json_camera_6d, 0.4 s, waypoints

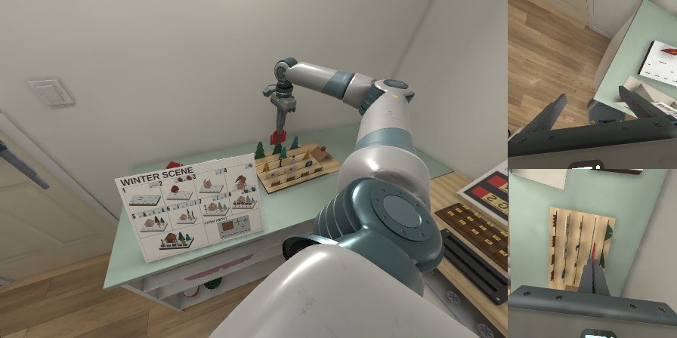R 121 -180 812, 0 71 70, -40 -64 66, 2. L -571 74 389, 0 72 69, 61 -55 57, 128. Base. Head -47 44. Camera 634, 0 -72 -70
{"right": {"position": [0.121, -0.180, 0.812], "rotation": [-0.917, 0.282, -0.283, -0.400, -0.640, 0.656], "gripper": 0.002}, "left": {"position": [-0.571, 0.074, 0.389], "rotation": [-0.790, -0.426, 0.442, 0.614, -0.546, 0.570], "gripper": 0.128}, "base": [0.000, 0.000, 0.000], "head": [-0.822, 0.769]}

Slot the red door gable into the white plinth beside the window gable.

{"right": {"position": [-0.036, -0.128, 0.783], "rotation": [-0.909, 0.291, -0.297, -0.416, -0.636, 0.650], "gripper": 0.000}, "left": {"position": [-0.571, 0.074, 0.390], "rotation": [-0.789, -0.426, 0.442, 0.614, -0.547, 0.570], "gripper": 0.128}, "base": [0.000, 0.000, 0.000], "head": [-0.819, 0.769]}
